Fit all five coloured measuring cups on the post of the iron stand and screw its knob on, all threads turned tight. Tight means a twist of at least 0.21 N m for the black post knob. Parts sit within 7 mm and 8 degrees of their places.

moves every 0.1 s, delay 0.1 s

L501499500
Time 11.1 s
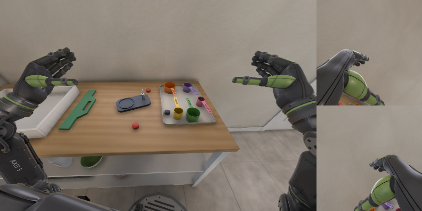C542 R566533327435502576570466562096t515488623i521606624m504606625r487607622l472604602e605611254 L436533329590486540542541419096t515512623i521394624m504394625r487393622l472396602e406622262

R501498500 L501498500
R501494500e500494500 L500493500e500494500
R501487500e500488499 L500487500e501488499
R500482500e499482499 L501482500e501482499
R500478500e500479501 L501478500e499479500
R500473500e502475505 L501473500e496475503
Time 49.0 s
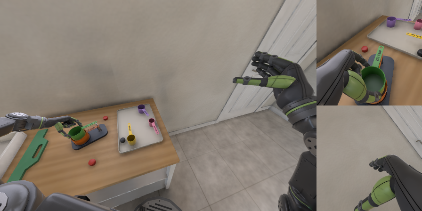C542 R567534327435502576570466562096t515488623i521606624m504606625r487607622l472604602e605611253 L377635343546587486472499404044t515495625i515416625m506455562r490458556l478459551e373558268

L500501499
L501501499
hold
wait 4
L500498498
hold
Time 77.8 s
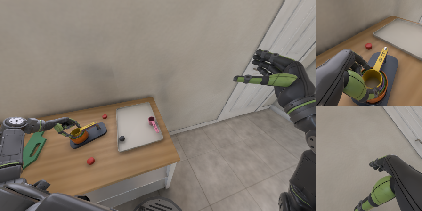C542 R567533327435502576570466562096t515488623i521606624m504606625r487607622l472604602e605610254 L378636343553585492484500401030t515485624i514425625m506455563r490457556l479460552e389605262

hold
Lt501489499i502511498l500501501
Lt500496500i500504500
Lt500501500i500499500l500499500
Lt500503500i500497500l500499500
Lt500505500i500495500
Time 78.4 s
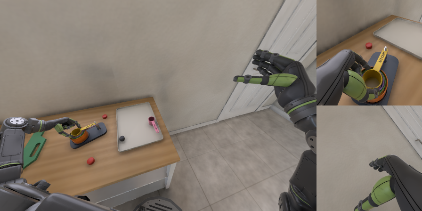C542 R567533327435502576570466562096t515488623i521606624m504606625r487607622l472604602e605610254 L378636343552585491484500401033t515487624i514423625m506455563r490457556l478459552e388605262

Lt500508500i500490500m500501505r500502503l501501502
Lt500505500i500492500m500502507r500503504l501502503
L501499499t500502500m500502508r500501505l501501505
L501497499m500500506r500501503
L502488500500501500500m500499504l500500503
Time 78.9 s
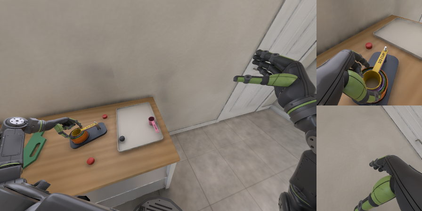C542 R567533327435502576570466562096t515488623i521606624m504606625r487607622l472604602e605610254 L378635343552585491484500401043t515493624i514414625m506457572r490459561l479461557e388605262

L506479501500502500500t500499500m500499503r500500502
L523478506500506500500r500500502l500500502
L542484511500510500500r500500502
L556490516500514501500r500500502
L563494518500516501500r500500502
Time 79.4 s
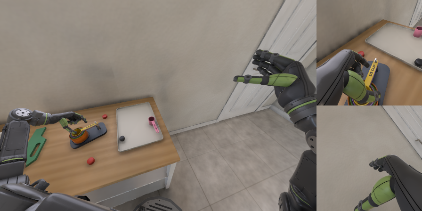C542 R567533327435502576570466562096t515488623i521606624m504606625r487607622l472604602e605610255 L393627347550585484471499404042t515493624i514414625m506457574r490460564l479461559e389604266

L565495519501517500500r500500502
L566495519501517500500
L566495518501517500500
L566495518501517500500
L566496519501517500500
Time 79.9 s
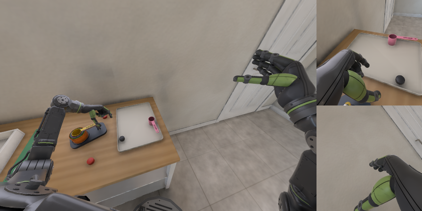C542 R566533327435502576570466562096t515488623i521606624m504606625r487607622l472604602e605610254 L427626357541586470442499419042t515493624i515414625m506457574r490460566l479461560e398606282

L566498519501517500500
L566498518502517500500
L566498518502516500500
L566498518501516501500
L566499518501517501500
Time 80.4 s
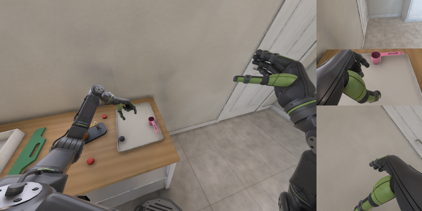C542 R566533327435502576570466562096t515488623i521606624m504606625r487607622l472604602e605610254 L466626369527587458418499443042t515493624i515414625m506457574r490460566l479461560e418603303

L564499518502516500500
L558501516502515500500
L541508510501510500500
L522515505501505500500
L507512501
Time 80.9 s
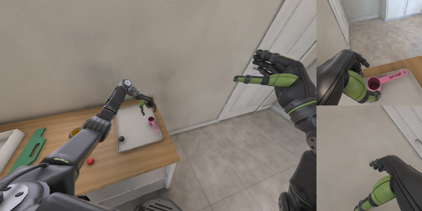C542 R566533327435502576571466562096t515488623i521606624m504606625r487607622l472604602e604610254 L487630375519587455408499461042t515492624i515414625m506457574r490460566l479461560e439594316

hold
hold
L499499499
hold
hold
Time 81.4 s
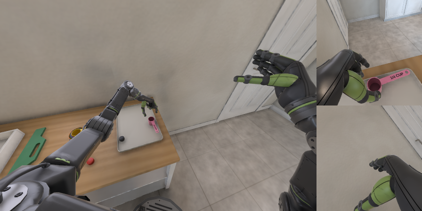C542 R566533327435502576570466562096t515488623i521606624m504606625r487607622l472604602e604610254 L487631375519587455408500461042t515492624i515414625m506457574r490460566l479461560e440594317

hold
L499499499
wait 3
L499506497t501498500i501503500
L499513495t501493500i501508500m500500499r500500499l500500499
L499519495t500498500i500503500m499500500r500500501l501500500
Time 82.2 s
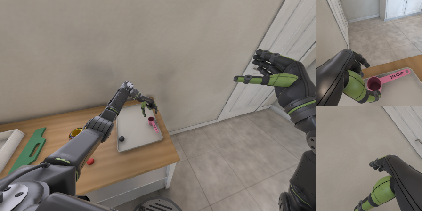C542 R566533327435502576570466562096t515488623i521606624m504606625r487607622l472604602e604610254 L487634374519587455408500461039t515490624i515417625m506457574r490460566l479461559e440596316

L499520497t500492500i500508500m500500499r500500499l500500499
L500520498t500502500i500497500m500500501r500500501l500500501
L500515499t500502500
L500508499
hold
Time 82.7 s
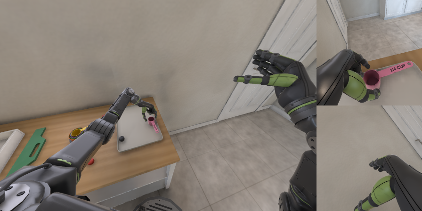C542 R566533327435502576570466562096t515488623i521606624m504606625r487607622l472604602e604610254 L487643374519587455408500461037t515489624i515417625m506457574r490460566l478461560e442597315

hold
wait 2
Lt500495500i500505500
hold
Lt500495500i500505500
Lt500496500i500505500
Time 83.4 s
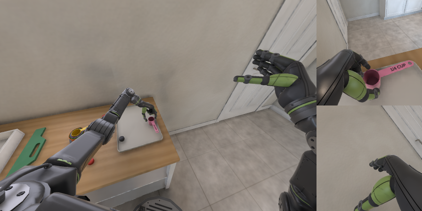C542 R566533327435502576570466562096t515488623i521606624m504606625r487607622l472604602e604610254 L487643374519587455408500461031t515485624i515421625m506457574r490460566l478461560e442597315

Lt500497500i500505500
Lt500497500i500505500
Lt500496500i500505500
Lt500499500i500502500
Lt500495499i500505499m500500499r500500499l500500499
Lt501490498i501510498m500500497r500500497l501500497
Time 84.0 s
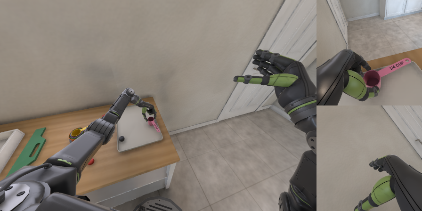C542 R566533327435502576570466562096t515488623i521606624m504606625r487607622l472604602e604610254 L487643374519587455408500461026t515483625i515426626m506457574r490460566l478461560e442597315

L500497499t501485497i501514497
L500486499m500500497r500500497
L500472499t501485497i502515497m500500497r500500497l501500497
L499459498i502515497m500500497
L496452497500499500500m500500497r500500497
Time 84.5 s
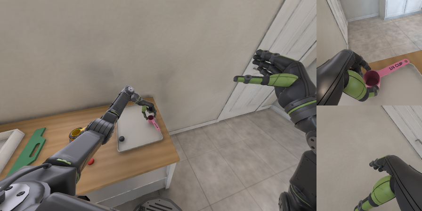C542 R566533327434502576570466562096t515488623i521606624m504606625r487607622l472604602e604610254 L487635374519588455408500461024t515481624i515427625m506456570r490460562l479461556e440596315

L484457494500493500500m500500497r500500497l500500498
L470469490500486500500
L452483484499479499500m500500497r500499497l500500498
L440491480499473499500
L434496479499470499500t500486498m500500497l500499498
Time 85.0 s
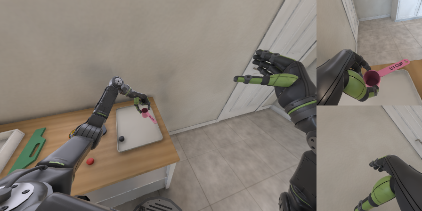C542 R566533327434502575570466562096t515488623i521606624m504606625r487607622l472604602e604610254 L472619369529588462420500439024t515481624i515427625m506456566r491459558l479461553e420604303

L435496479500470499500
L436496479500471499500m500499498r499499499l500499499
L437496479499471500500
L437497479499470500500
L438498479500470500500t502485497m500499500r500498499l500499500e482508451
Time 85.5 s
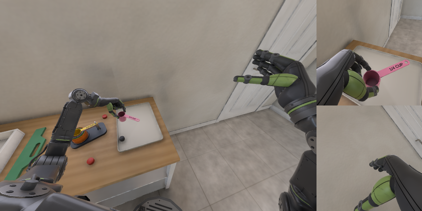C542 R566533327434502575570466562096t515488623i521606624m504606625r487607622l472604602e605610254 L438617360546587484465501406025t514481624i515427625m506455563r490458557l479460551e398610275

L438498478500470500500e491509455
L437499478500470500500e496509459
L437499479500470500500e500508464
L438500479499470500500
L439500479499470500500
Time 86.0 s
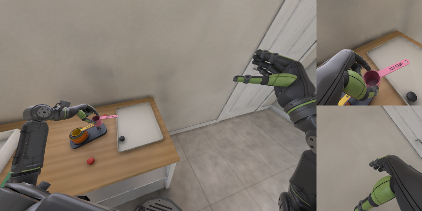C542 R567533327434502575570466562096t515488623i521606624m504606625r487607622l472604602e605610255 L404616350548587512521502402025t515481624i515427625m506455563r490457556l478459551e396614254

L441501479500471500500
L450504483500476500500
L464508487500482500500
L481513493499490500500
L494515498
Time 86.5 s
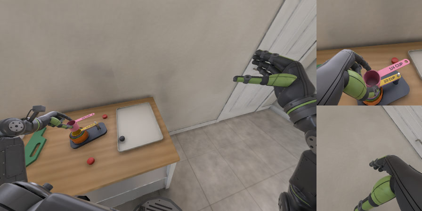C542 R567533327434502576570466562096t515488623i521606624m504606625r487607622l472604602e605610255 L378619341539586532560502420025t515481624i515427625m506455563r490457556l478459551e399617246

L500510500
L502504499500500501500
L502500499
hold
hold
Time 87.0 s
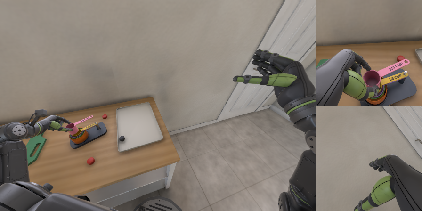C542 R566533327435502576570466562096t515488623i521606624m504606625r487607622l472604602e605610255 L377622341538587531561502421025t515481624i515427625m506455563r490457556l478459551e400618246

hold
hold
L502498500
hold
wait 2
Lt500486497l501501501
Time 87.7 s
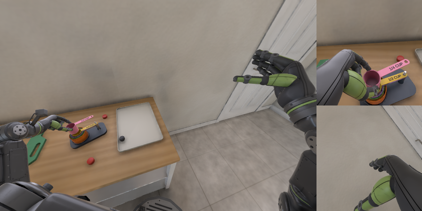C542 R566533327435502576570466562096t515488623i521606624m504606625r487607622l472604602e605610255 L378621342538587531561502421025t515481624i515427625m506455563r490457556l478459551e400618246

hold
hold
Lt501485497l501501501
hold
Ll501501501
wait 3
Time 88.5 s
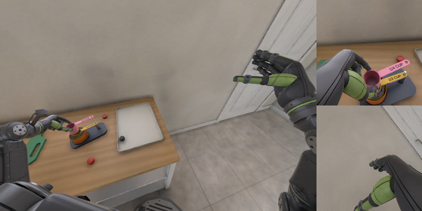C542 R566533327435502576570466562096t515488623i521606624m504606625r487607622l472604602e605610255 L378621342538587531561502420025t514481624i515427625m506455563r490457556l479461553e400618246

L499500500501504498500
L498501501502507496500
L498501502503508495500
L499502502502508496500
L499506501501505498500
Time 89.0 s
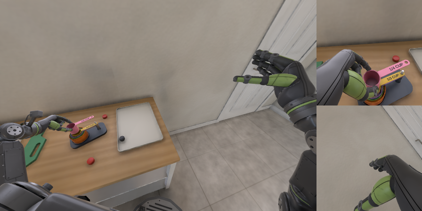C542 R566533327434502576570466562096t515488623i521606624m504606625r487607622l472604602e605610255 L377623342547583529551501414025t514481624i515427625m506455563r490457556l479461553e399617247

L500510500
L501512499
L501513499
L501513499
L501512499
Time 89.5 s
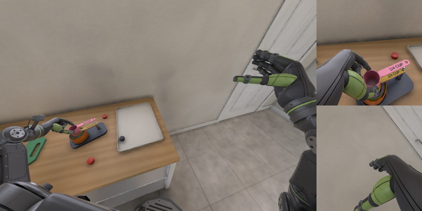C542 R566533327435502576570466562096t515488623i521606624m504606625r487607622l472604602e605610255 L377630343548583529550501413025t514481624i515427625m506455563r490457556l479461553e401619247

L501507499
hold
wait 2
L501499499
L501500499
L501503499
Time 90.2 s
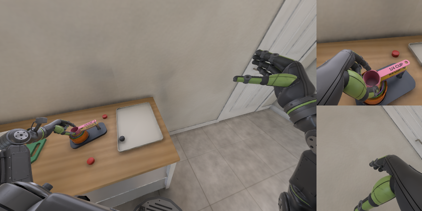C542 R566533327435502576570466562096t515488623i521606624m504606625r487607622l472604602e605610255 L377632343548583529550501414025t514481624i515427625m506455563r490457556l479461553e402620246

L500506499
L500507499
L501506499
hold
hold
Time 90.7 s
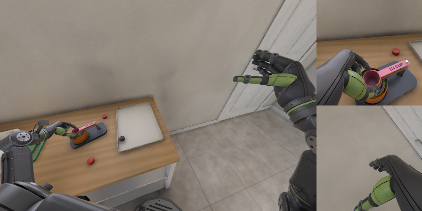C542 R566533327435502576570466562096t515488623i521606624m504606625r487607622l472604602e605610255 L377636342548583529550501414025t514481624i515427625m506455563r490457556l479461553e403620246

hold
Lt501492499i501507499l500501501
Lt501500500i500501500l500500501
Lt500502500i500498500l500499500
Lt500504500i500496500l500499500
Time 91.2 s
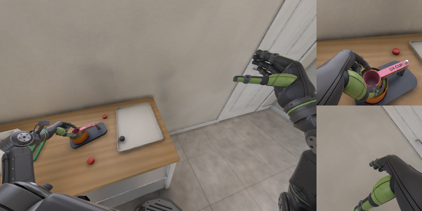C542 R566533327435502576570466562096t515488623i521606624m504606625r487607622l472604602e605610255 L377635342548583529550501414027t515483624i515426625m506455563r490457556l479461553e403620246

Lt500508500i500491500m500501503r500501502l500500501
Lm500501506r500502506l500500503
Lt500504500i500495500r500501504
Lm500500506r500502506l501500502
L501495500m500500505r500501504l500500502
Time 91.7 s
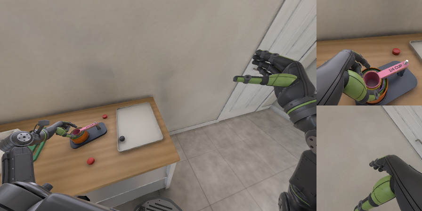C542 R566533327435502576570466562096t515488623i521606624m504606625r487607622l472604602e605610255 L377635342548583529550501414038t515490624i515417625m506456569r490458561l478461556e403620246

L501489500m500501505r500502503
L500480499r500500502l500500502
L500473499r500500502
L501475499l501500502
L501486499
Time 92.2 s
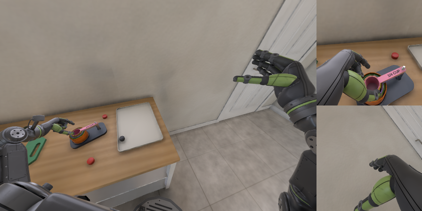C542 R566533327435502576570466562096t515488623i521606624m504606625r487607622l472604602e605610255 L377625343548583529550501414037t515490624i515417625m506457574r490460566l479461559e400618247

hold
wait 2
Li500499500m500500501
Lt500505501i502493501m499499512
Lt500513501i505488501m499487534
Lt500519499i506481499m499456547
